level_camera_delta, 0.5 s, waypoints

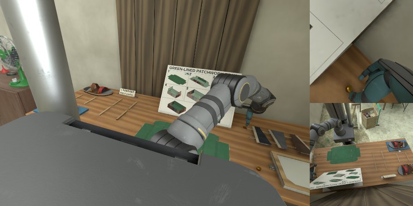R 507 447 689, 0 100 0, 47 0 88, 20, tips 12 16 104, 13 62 106, 6 36 62. Base. Camera 486, 1 45 89, 100 -3 0

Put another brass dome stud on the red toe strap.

R498511499499500500489t500505500i501493499m500500500 B500500500
